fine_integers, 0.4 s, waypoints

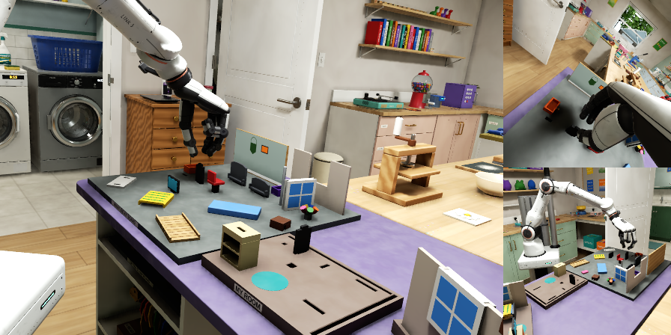R 351 640 111, 3 2 -100, 78 63 4, 22, tips 21 45 177, 34 88 178, 9 88 178, -14 57 94, -30 55 85. Base. Camera 473 -488 378, 2 97 -26, 100 1 10
35141,64029,11082,13435,28138,492,2177,2115,4499,17679,3388,8814,17815,922,8797,17830,-1391,5735,9360,-2990,5537,8494,0,0,0

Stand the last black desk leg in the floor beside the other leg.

35206,64108,6389,13454,28180,604,2158,2123,4480,17683,3387,8818,17813,920,8802,17827,-1396,5742,9337,-2994,5584,8441,-2,6,1
